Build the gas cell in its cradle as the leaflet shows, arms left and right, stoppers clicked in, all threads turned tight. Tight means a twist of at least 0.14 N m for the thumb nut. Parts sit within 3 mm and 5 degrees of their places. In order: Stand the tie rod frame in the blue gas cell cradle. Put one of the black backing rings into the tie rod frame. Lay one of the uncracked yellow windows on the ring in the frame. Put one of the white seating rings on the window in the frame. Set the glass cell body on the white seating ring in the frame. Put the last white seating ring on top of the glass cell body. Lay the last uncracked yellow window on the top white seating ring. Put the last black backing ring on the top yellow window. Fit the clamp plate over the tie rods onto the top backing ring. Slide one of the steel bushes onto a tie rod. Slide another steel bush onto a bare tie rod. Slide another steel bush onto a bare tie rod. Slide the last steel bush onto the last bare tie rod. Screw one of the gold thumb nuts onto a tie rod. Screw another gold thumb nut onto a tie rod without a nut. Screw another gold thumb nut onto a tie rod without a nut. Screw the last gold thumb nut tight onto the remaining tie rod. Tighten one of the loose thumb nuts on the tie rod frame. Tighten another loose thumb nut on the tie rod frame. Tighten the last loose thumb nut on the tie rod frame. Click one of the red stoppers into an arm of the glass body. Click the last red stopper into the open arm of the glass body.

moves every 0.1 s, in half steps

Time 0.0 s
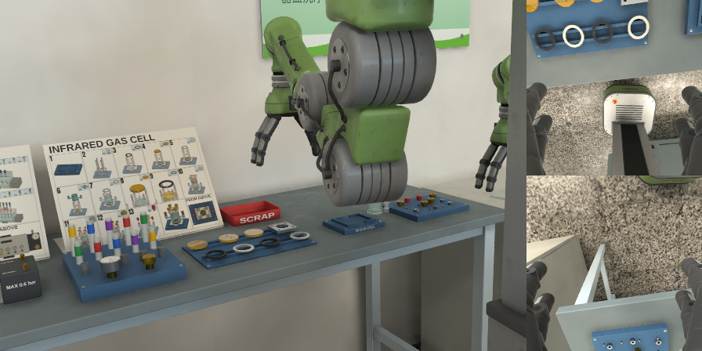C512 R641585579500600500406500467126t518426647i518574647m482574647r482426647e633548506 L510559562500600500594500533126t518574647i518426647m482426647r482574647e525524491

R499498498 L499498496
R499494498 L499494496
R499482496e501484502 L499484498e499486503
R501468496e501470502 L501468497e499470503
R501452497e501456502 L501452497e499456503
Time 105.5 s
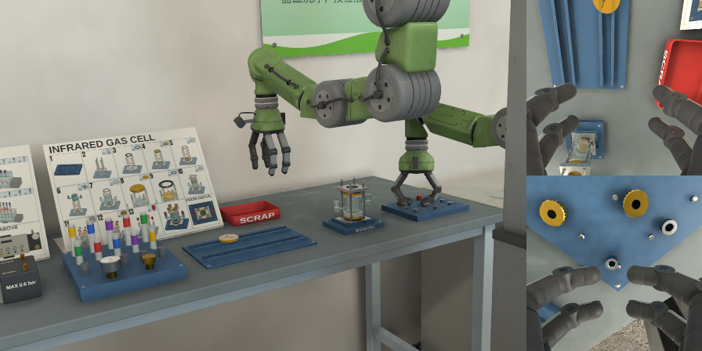C512 R596610621496599486595499470022t519481631i518519631m482519631r482481631e640551564 L499574607500600500455500589074t519545646i518455647m482455646r482545646e538530542

hold
R501498497501500502500
hold
hold
R499510498t500504500i500497500m500497500r500503500
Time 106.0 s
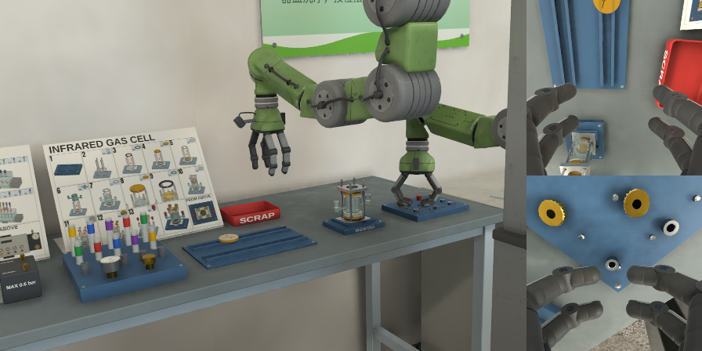C512 R596610621496599487595500470022t519481631i518519631m482519631r482481631e640551564 L499574607500600500455500589074t519545646i518455647m482455646r482545646e538530542

R497518499500498500500t500506500i500495500m500495500r500505500
R499520498i500495500r500505500
R499514498t500504500i500495500m500495500r500505500
R501508497t500503500i500495500m500495500r500505500
Rt500503500i500495500m500495500r500505500
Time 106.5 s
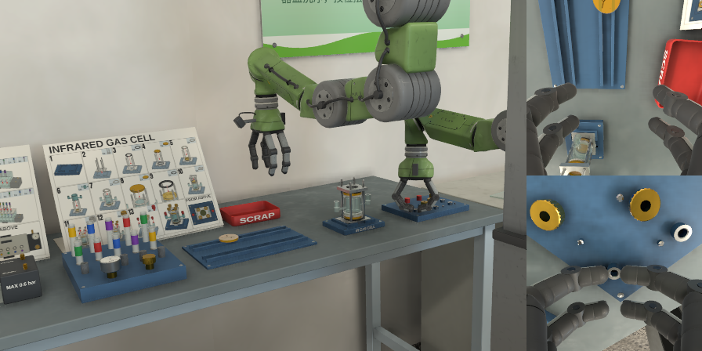C512 R596614621496599486596500471009t519488631i518513631m482512631r482488631e640552564 L499574607500600500455500589074t519545646i518455647m482455646r482545646e538530542

Rt500498500i500500499m500495500r500505500
R501500497m500495500r500505500
Ri500501499m500495500r500505500
Rt500502499i500497499m500499499r500501499
Rt500505498i500493498m500496497r500504497
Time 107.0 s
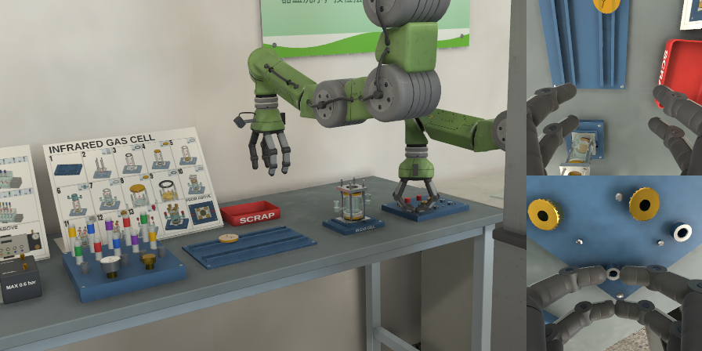C512 R596614621496599487596500471010t519487631i518512630m482507631r482493631e640552564 L499574607500600500455500589074t519545646i518455647m482455646r482545646e538530542

Rt500506497m500495496r500505496
Rt500504498m500496497r500504497
Rr500504498
R501498497t500505498i500493497m500496498
R501488497
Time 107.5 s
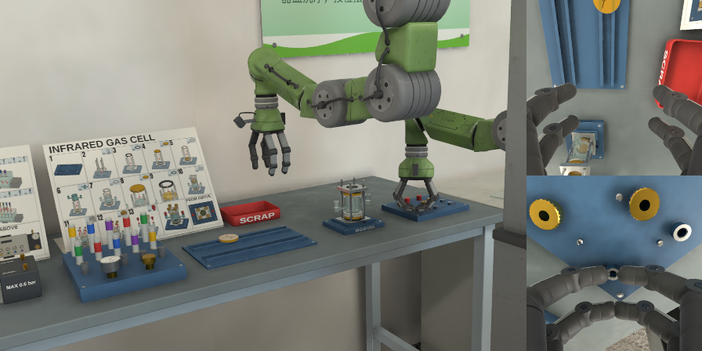C512 R596614621496599487596500471007t519488631i518511630m482506629r482494630e640552564 L499574607500600500455500589074t519545646i518455647m482455646r482545646e538530542

R499474498
R487448494
R470424487
R450410479500502500500
R440410474
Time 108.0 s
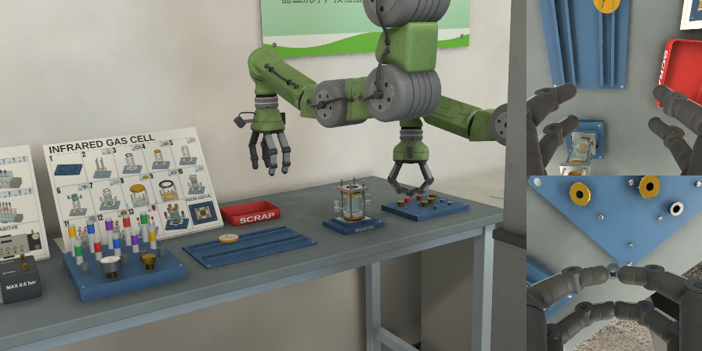C512 R590600618495599487596501470007t519488631i518511631m482506629r482494630e638548564 L499574607500600500455500589074t519545646i518455647m482455646r482545646e538530542

R433412473
R428418470
R416442466500502500500e457460517 Le499502503
R406468461
R398488457498502501500
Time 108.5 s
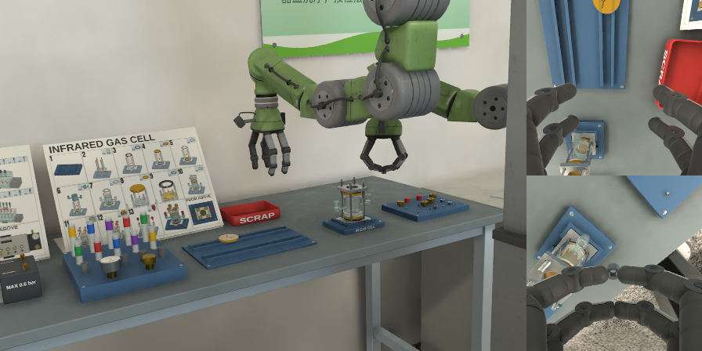C512 R570583610496599488595500469007t519488631i518511631m482506629r482494630e628539568 L499574607500600500455500589074t519545646i518455647m482455646r482545646e538530542

R396496458
R408496462
R427496468501502502500
R459498480
hold
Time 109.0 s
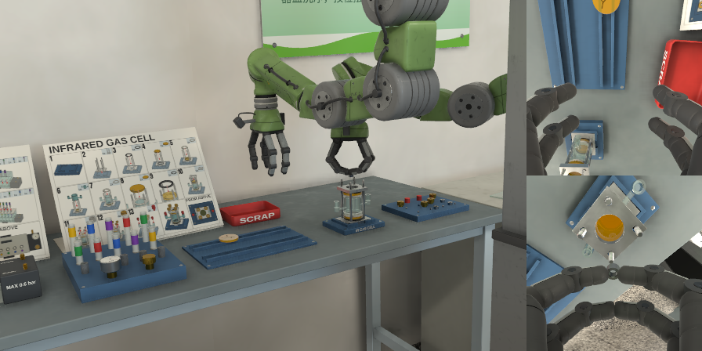C512 R549582602497599487595499468007t519488631i518511631m482506629r482494630e615537570 L498575607500600500455500589074t519545646i518455647m482455646r482545646e538530542

hold
hold
hold
hold
R503500501
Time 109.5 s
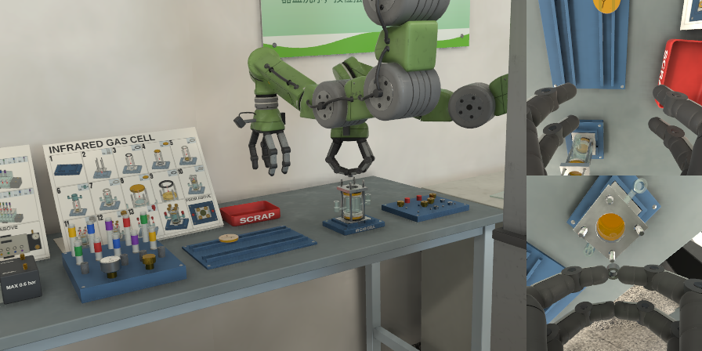C512 R549582602496599487595500468007t519488631i518511631m482506629r482494630e615538570 L499574607500600500455500589074t519545646i518455647m482455646r482545646e538530542

hold
hold
hold
R502506499
R502512499
R502516499
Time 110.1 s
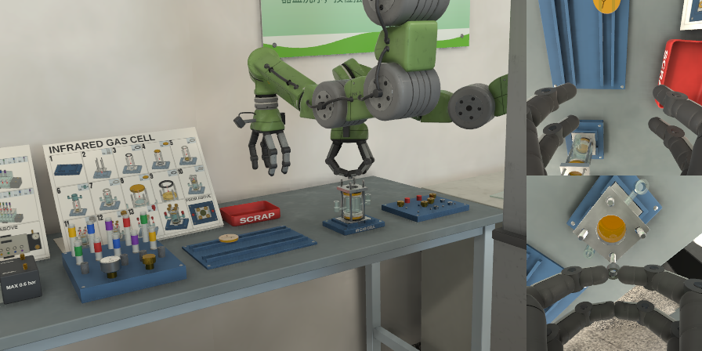C512 R549584602496599487595500468007t519488631i518511631m482506629r482494630e616539570 L499574607500600500455500589074t519545646i518455647m482455646r482545646e538530542

R502516499
R502518499
R503522497
R504520499
R504518499
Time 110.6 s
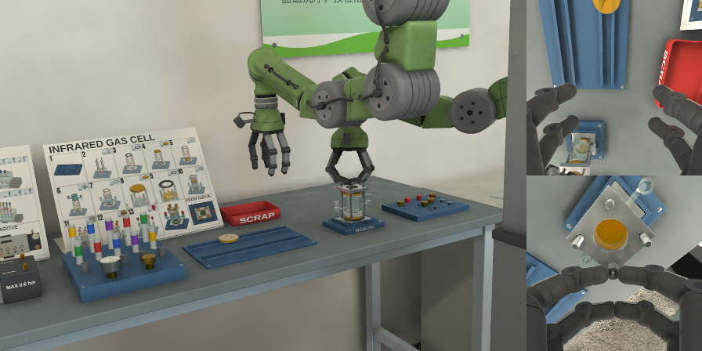C512 R549589602496599487595500468007t519488631i518511631m482506629r482494630e616541570 L498574607500600500455500589074t519545646i518455647m482455646r482545646e538530542

R502510499
hold
hold
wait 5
Rt500502499i500496498m500498499r500502499
Rt500501500i500499500m500499500r500501500
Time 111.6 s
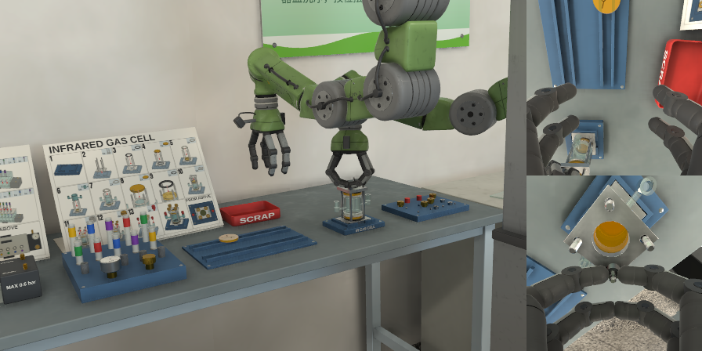C512 R549590602496599487595500468007t519488631i518511631m482506629r482494630e616542570 L498574607500600500455500589074t519545646i518455647m482455646r482545646e538530542

Rt500499500i500501500m500501500r500499500
Rt500498500i500502500m500502500r500498500
R504496499t500497500i500503500m500503500r500497500
R504488499t500493500i500507500m500509500r500491500
R506466500t500494499i500507500m500510500r500490500
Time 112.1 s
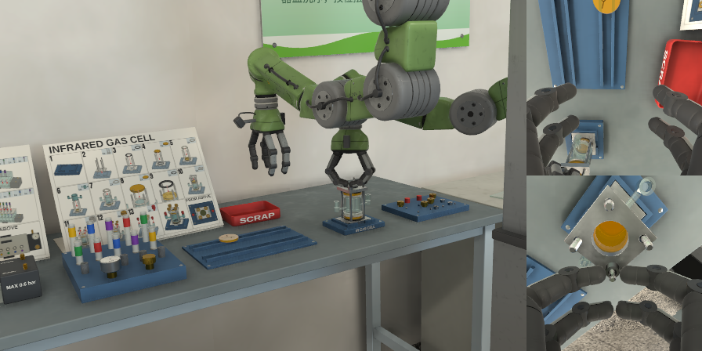C512 R549590602495599487595500468013t519485631i518514631m482510630r482490630e616541570 L498574607500600500455500589074t519545646i518455647m482455646r482545646e538530542

R517450505498502501500i500505500m500509501
R546460518498504501500t500499500
R579482532496508501500r500498501
R599498540494510502500t500501500
R604504544494510502500
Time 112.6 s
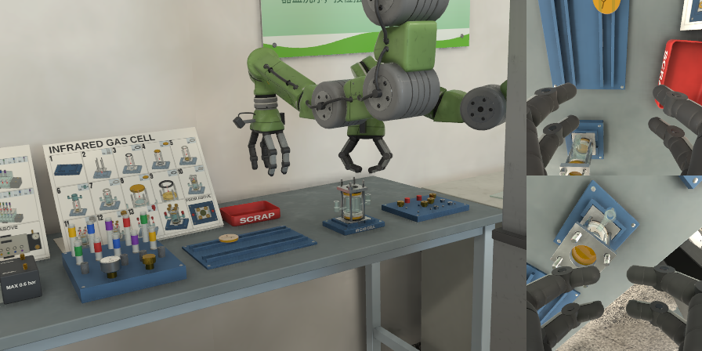C512 R562582608493599485593501463022t519481631i518519631m482519631r482482631e625539569 L498574607500600500455500589074t519545646i518455647m482455646r482545646e538530542

R604512544496510499500
R602518543496512499500
R597532540496512499500
R594542539496510501500
R594550539496510501500
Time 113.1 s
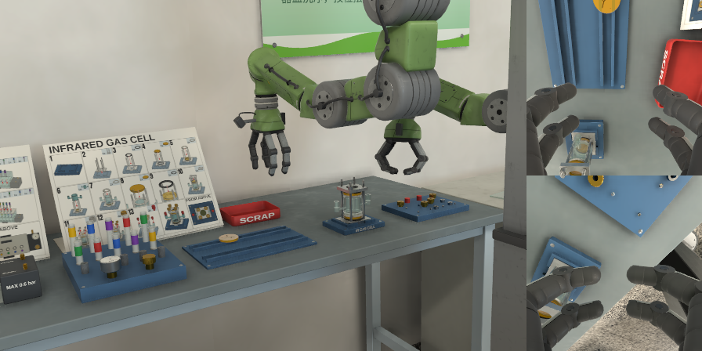C512 R587588619490598482589501454022t519481631i518519631m482519631r482481631e636542568 L499574607500600500455500589074t519545646i518455647m482455646r482545646e538530542

R594550539496512501500
R594550539496512501500
R594548539496510501500
R592548538496510501500
R588548535496510501500
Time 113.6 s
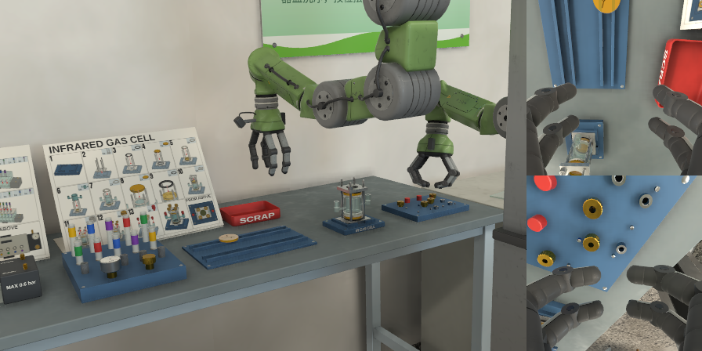C512 R611601630485596478584501446022t519481631i518519631m482519631r482481631e643546569 L499574607500600500455500589074t519545646i518455647m482455646r482545646e538530542

R574544529498510501500
R554538521500508500500
R529524511
R511508502
hold
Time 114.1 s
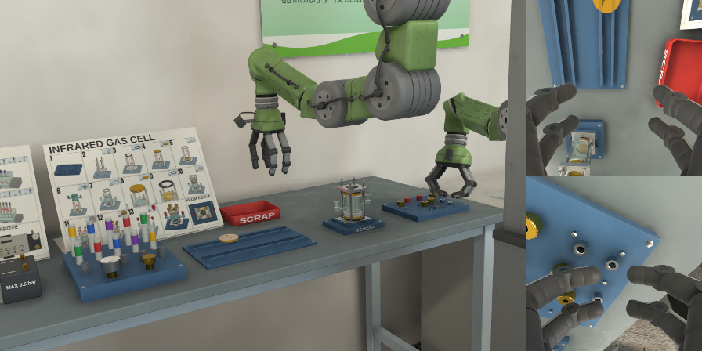C512 R623610635483596478581501441021t519481631i518519631m482519631r482481631e646548572 L499574607500600500455500589074t519545646i518455647m482455646r482545646e538530542

R499498498
R499496498500504500500
R501490497501524497500
R501482497502548495500
R499480503504568494500
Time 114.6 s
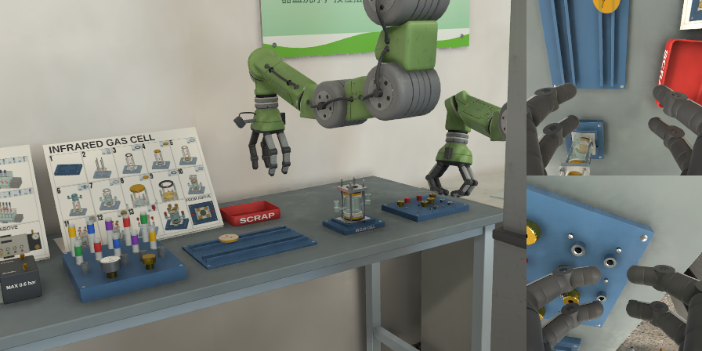C512 R623608635482597482570500429021t519481631i518519631m482519631r482481631e646549570 L499574607500600500455500589074t519545646i518455647m482455646r482545646e538530542

R496480508504582492500
R490488514504588492500
R488496519503590490500
R489508517501590491500
R495518510499588492500
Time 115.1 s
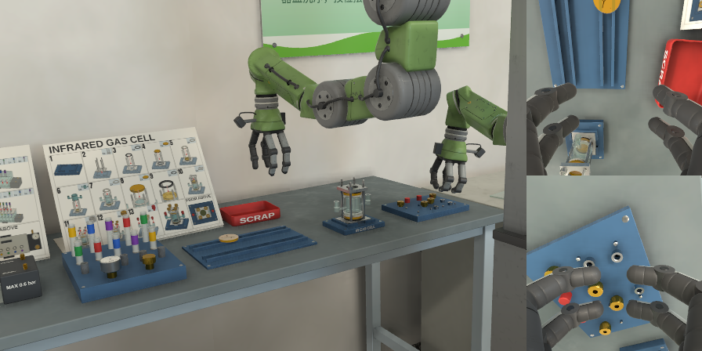C512 R621606639482598499501499400022t519481631i518519631m482519631r482481631e646553564 L499574607500600500455500589074t519545646i518455647m482455646r482545646e538530543

R497522503499578492500
R499520498500564494500
R501512496501538497500
R501504496500514500500
hold
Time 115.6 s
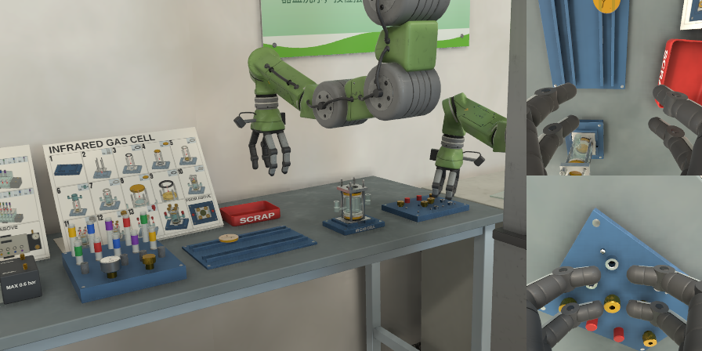C512 R620610640487599506456500410022t519481631i518519631m482519631r482481631e646556561 L499574607500600500455500589074t519545646i518455647m482455646r482545646e538530542

hold
R501510502t500503500i500497500m500497500r500503500
R501518502t500505500i500495500m500495500r500505500
R502520499i500495500m500495500r500505500
R502514499t500504500i500495500m500495500r500505500
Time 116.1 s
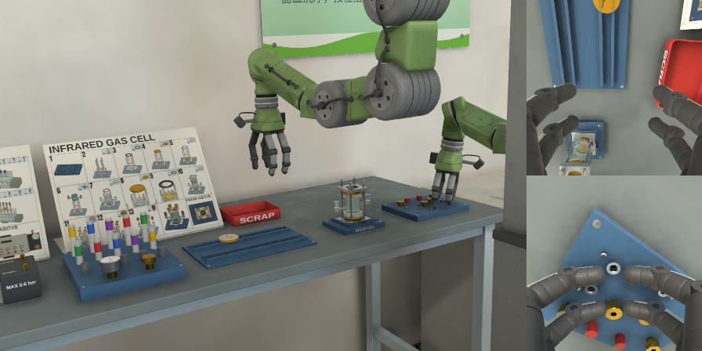C512 R620613640488599506457500410013t519486631i518515631m482515631r482485631e646556562 L499574607500600500455500589074t519545646i518455647m482455646r482545646e538530542

Ri500495500m500495500r500505500
R501502497t500503500i500495500m500495500r500505500
Rt500503500i500495500m500495500r500505500
Rt500499500i500500499m500495500r500505500
Rm500495500r500505500
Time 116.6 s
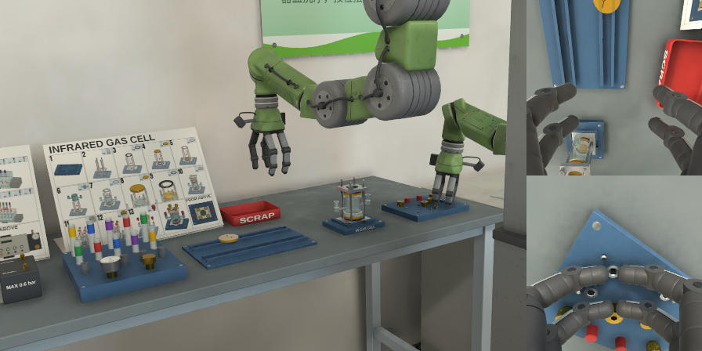C512 R620614640487599506457500410007t519488631i518511632m482508631r482492631e646557562 L499574607500600500455500589074t519545646i518455647m482455646r482545646e538530542

Rt500502498i500496497m500498498r500502498
Rt500504498i500493497m500496496r500504496
hold
Rt500504499
Rt500505498i500493497m500496498r500504498
R500498500
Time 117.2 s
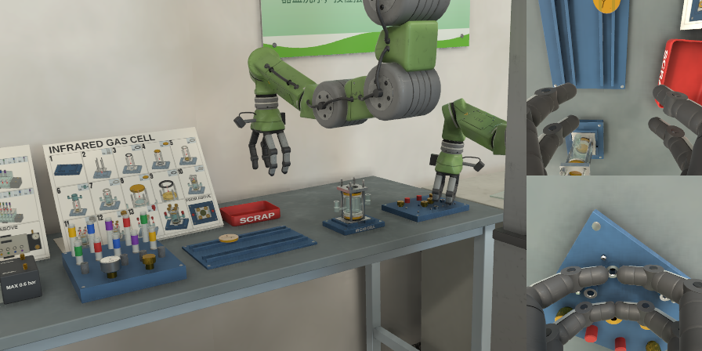C512 R620614640488599506457500410006t519488630i518510631m482506629r482494629e646557562 L499574607500600500455500589074t519545646i518455647m482455646r482545646e538530542

R500490500
R497474497
R478454491
R454440484
R426438477
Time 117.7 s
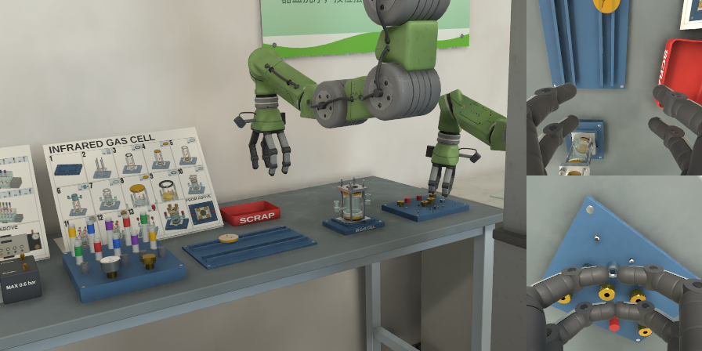C512 R616606639487599506457500410006t519488631i518510631m482506629r482494629e645555562 L499574607500600500455500589074t519545646i518455647m482455646r482545646e538530542

R408442473500502500500
R401444471
R399446472500502500500
R400446469498502501500
R400446469
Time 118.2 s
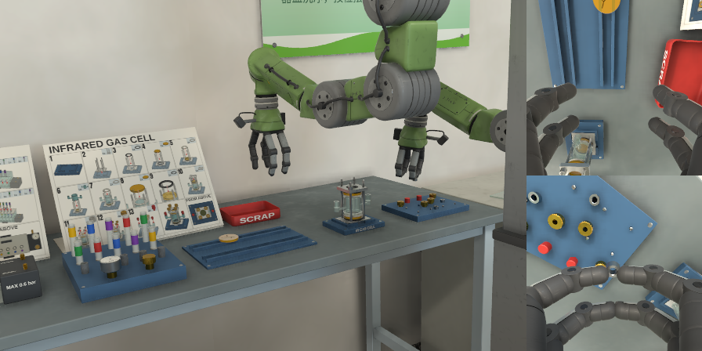C512 R591592632489599507455501411006t519488631i518510631m482506629r482494629e638552565 L499574607500600500455500589074t519545646i518455647m482455646r482545646e538530543

R400448469499502503500
R398456468
R393470467
R391484468500502500500
R391494466
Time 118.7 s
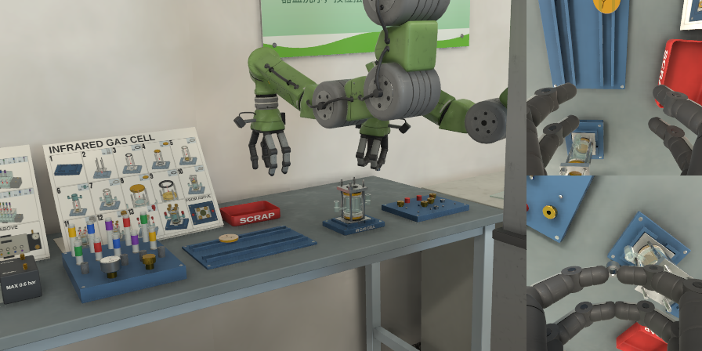C512 R564583624489599506454501411006t519488631i518510631m482506629r482494629e625547571 L499574607500600500455500589074t519545646i518455647m482455646r482545646e538530542

R391498468501502502500
R405498472
R426496477
R459498485
R487498494499502503500
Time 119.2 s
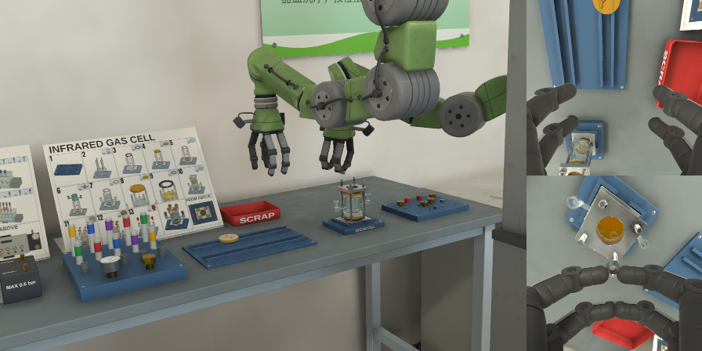C512 R542582617489599507453501412006t519488631i518510631m482506629r482494629e611543573 L498574607500600500455500589074t519545646i518455647m482455646r482545646e538530542

hold
R504498501501500502500
R504500501
hold
hold
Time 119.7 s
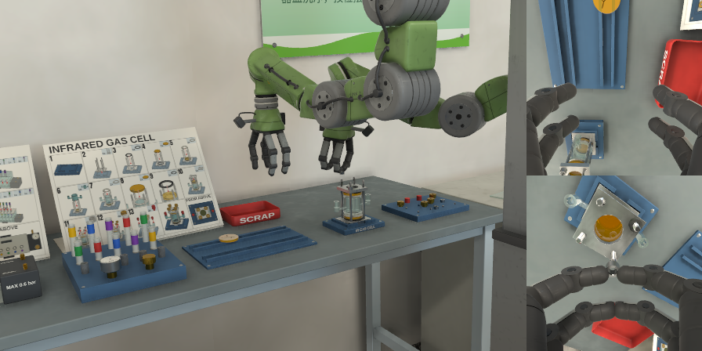C512 R542582617488599507452500412006t519488631i518510631m482506629r482494629e611543573 L498574607500600500455500589074t519545646i518455647m482455646r482545646e538530542

hold
R502506499
R500512500
R499516498
R499516498501500502500
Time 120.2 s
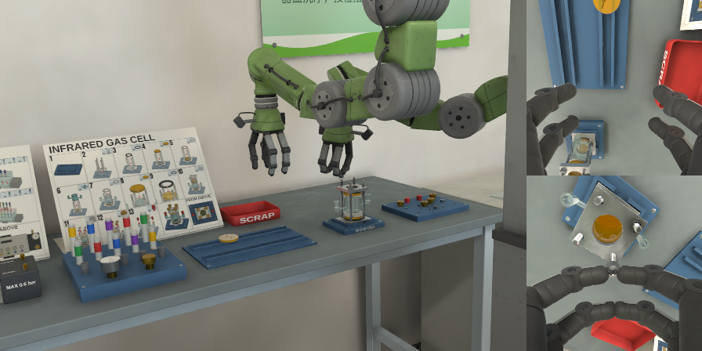C512 R541585617488599507452500412006t519488631i518510631m482506629r482494629e611544573 L498574607500600500455500589074t519545646i518455647m482455646r482545646e538530542

R502518499
R502522499
R502520499
R502518499
hold
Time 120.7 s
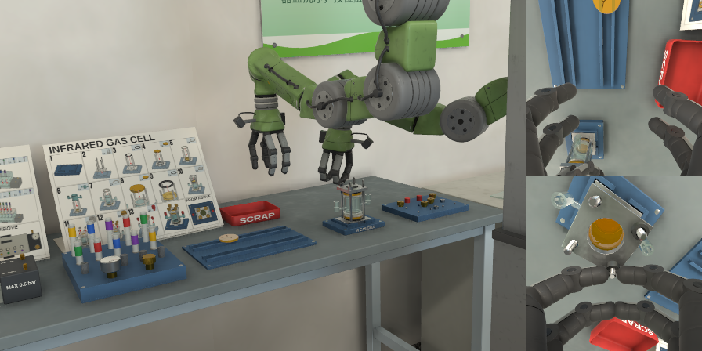C512 R541590617488599507452500412006t519488631i518510631m482506629r482494629e612546573 L498574607500600500455500589074t519545646i518455647m482455646r482545646e538530542

R502502499
hold
hold
R502500499t500502499i500496499m500498499r500502499
Rt500501500i500499500m500499500r500501500
Rt500499500i500501500m500501500r500499500
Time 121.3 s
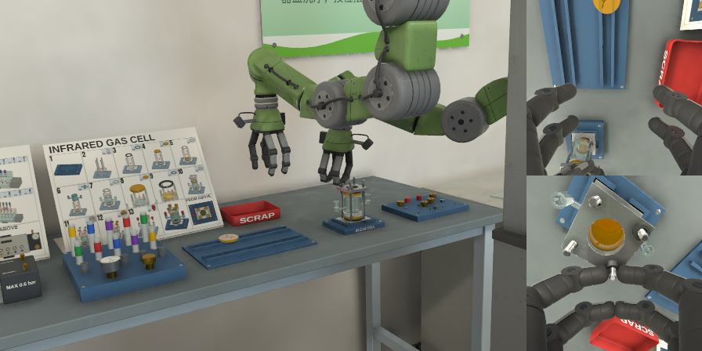C512 R541591618488599507452500412006t519488631i518510631m482507630r482494630e612546572 L498574607500600500455500589074t519545646i518455647m482455646r482545646e538530542

Rt500498500i500502500m500502500r500498500
R503496497t500497500i500503500m500503500r500497500
R503490497t500493500i500507500m500509500r500491500
R506468500500502500500i500507500m500510501r500490501
R514448504500508500500t500496500r500491501
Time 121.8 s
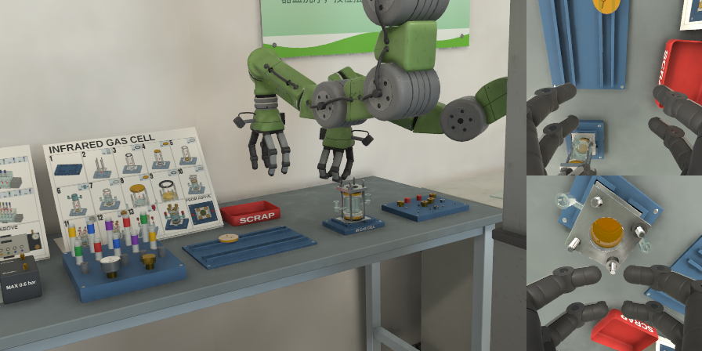C512 R541586618487599507451500413020t519481631i518517631m482516630r482485630e612545573 L498574607500600500455500589074t519545646i518455647m482455646r482545646e538530542

R545456514501526502500
R576482524501542502500i500501499m500502500
R599498533501554502500
R604502536503558503500m500501500
R604506538504560501500
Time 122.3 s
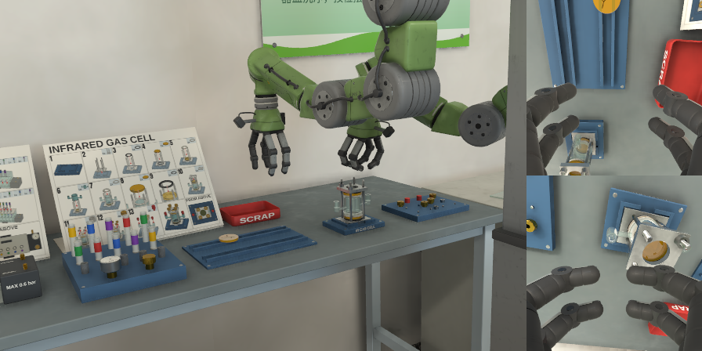C512 R562583625489598514421499439022t519480631i518519630m482519630r482481631e622549571 L499574607500600500455500589074t519545646i518455647m482455646r482545646e538530542

R602510536504562501500
R599520535504562501500
R599532533504562501500
R596540532504560499500
R594542533504560499500
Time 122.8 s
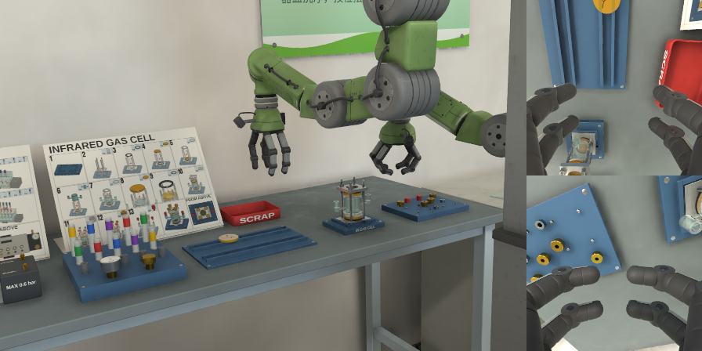C512 R587590635497598521401500489022t519480631i518519630m482519630r482481631e634555566 L499574607500600500455500589074t519545646i518455647m482455646r482545646e538530542

R594544533506560498500
R592544532506560498500
R592542532506560498500
R592542533506560498500
R592542533505558496500
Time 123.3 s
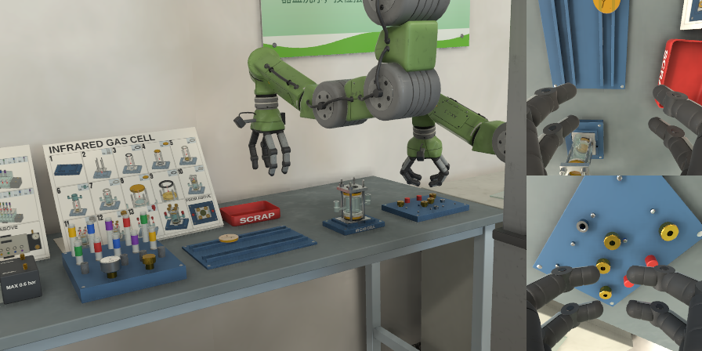C512 R611601644510597522409500542022t519480631i518519630m482519630r482481631e641559564 L499574607500600500455500589074t519545646i518455647m482455646r482545646e538530542

R589542530505556496500
R574540525503552497500
R553536519503542497500
R529522509503524497500
R510506503
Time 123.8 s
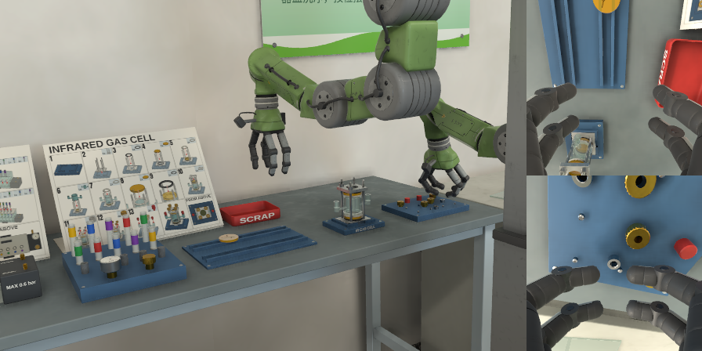C512 R625610649520596519429500570022t519480631i518519630m482519630r482481631e642560566 L499574607500600500455500589074t519545646i518455647m482455646r482545646e538530542

hold
hold
R501498497
R502500499t500504499i500498500m500497500r500503499
R502508499t500506499i500495500m500495500r500505499
R503518501r500505500
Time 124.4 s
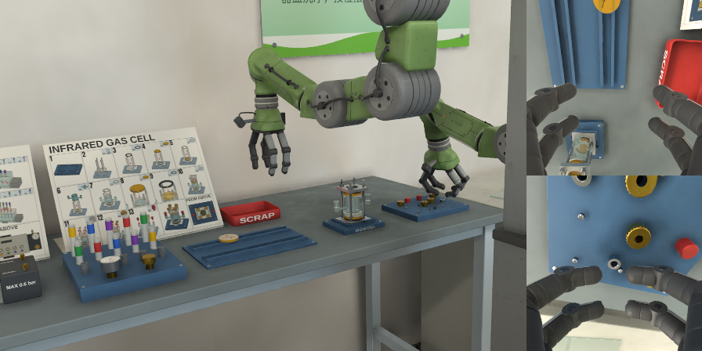C512 R625610649520596520429500570017t519484630i518517630m482517630r482483630e642560566 L499574607500600500455500589074t519545646i518455647m482455646r482545646e538530542

R503518501t500504500i500495500m500495500r500505500
R502514499501500502500i500495500m500495500r500504500
Rt500502500i500495500m500495500r500505500
Rt500503500i500495500m500495500r500505500
Rt500498500i500501500m500495500r500505500
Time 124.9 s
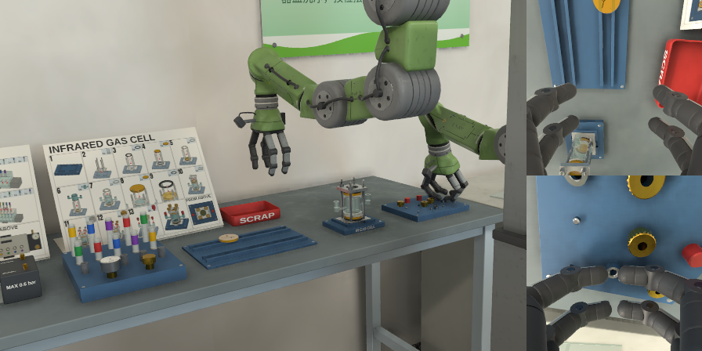C512 R625613649519596520429500570008t519488631i518511631m482510631r482490630e642561566 L499574607500600500455500589074t519545646i518455647m482455646r482545646e538530542

Rm500495500r500505500
Rt500501499i500498499m500499499r500500499
Rt500504499i500494498m500497498r500502498
Rt500506498i500492497m500495496r500505496
Ri500494498m500496498r500504498
